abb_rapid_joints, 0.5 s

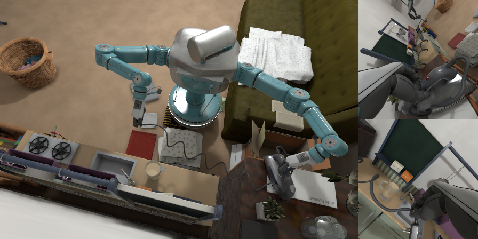R joints 146 62 -95 129 67 -78 69, 607 -234 849, 20 -1 -98, 98 1 20, 2, tips 17 36 126, 22 52 126, 4 53 124. L joints -36 123 81 44 125 -90 -84, 678 484 874, 26 9 -96, -33 94 0, 23, tips 21 -32 126, 23 -69 125, 4 -72 124. Torso joints 6. Camera 1023 14 1798, -46 -6 -89, -23 97 5
T_ROB_R: MoveAbsJ [145.7,62.1,-94.7,128.8,67.4,-78.4,68.9], vmax, fine, tool0;
T_ROB_R: g_MoveTo 1.6;
T_ROB_R: Set_thumb [16.7,35.8,126.0];
T_ROB_R: Set_index [22.2,51.6,126.1];
T_ROB_R: Set_middle [4.5,53.2,124.2];
T_ROB_L: MoveAbsJ [-36.2,123.0,81.5,44.0,125.4,-89.6,-83.9], vmax, fine, tool0;
T_ROB_L: g_MoveTo 23.5;
T_ROB_L: Set_thumb [20.5,-32.0,125.5];
T_ROB_L: Set_index [23.2,-69.3,125.4];
T_ROB_L: Set_middle [3.7,-71.6,124.4];
Set_torso [6.1];

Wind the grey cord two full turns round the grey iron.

T_ROB_R: MoveAbsJ [144.5,69.7,-95.1,131.4,64.6,-80.5,69.0], vmax, fine, tool0;
T_ROB_R: g_MoveTo 0.0;
T_ROB_R: Set_thumb [19.0,70.1,110.8];
T_ROB_R: Set_index [18.7,30.1,116.5];
T_ROB_R: Set_middle [4.7,48.1,120.5];
T_ROB_L: MoveAbsJ [-35.1,121.0,80.8,48.5,124.0,-86.7,-79.0], vmax, fine, tool0;
T_ROB_L: g_MoveTo 8.7;
T_ROB_L: Set_thumb [23.6,-52.9,119.7];
T_ROB_L: Set_index [22.0,-58.0,122.5];
T_ROB_L: Set_middle [4.3,-61.5,122.2];
